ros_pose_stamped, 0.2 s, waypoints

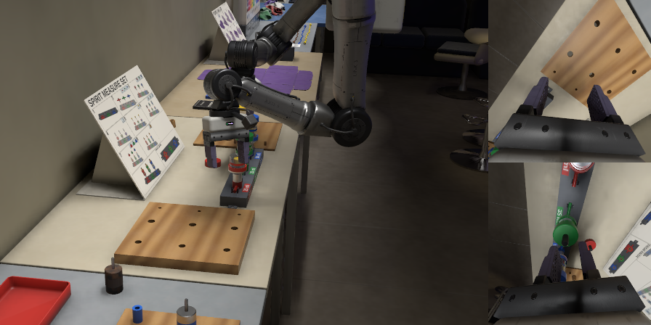R 305 -7 186, -1 1 -100, 92 39 0, 31. L 288 317 179, -11 18 -98, 84 54 0, 67. Base. Camera 57 1659 701, 13 -92 -36, -99 -15 2
right_pose: {position: {x: 0.3047, y: -0.0069, z: 0.1856}, orientation: {x: -0.552, y: -0.834, z: -0.003, w: 0.008}}
right_gripper: {position: 0.0313}
left_pose: {position: {x: 0.2876, y: 0.3175, z: 0.1794}, orientation: {x: -0.477, y: -0.873, z: -0.051, w: 0.092}}
left_gripper: {position: 0.0669}
base: {forward: 0.0000, left: 0.0000, turn_left: 0.000}

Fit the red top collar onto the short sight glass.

right_pose: {position: {x: 0.3397, y: -0.0372, z: 0.1815}, orientation: {x: -0.487, y: -0.871, z: -0.028, w: 0.055}}
right_gripper: {position: 0.0339}
left_pose: {position: {x: 0.2877, y: 0.3163, z: 0.1790}, orientation: {x: -0.477, y: -0.873, z: -0.051, w: 0.092}}
base: {forward: 0.0000, left: 0.0001, turn_left: 0.000}
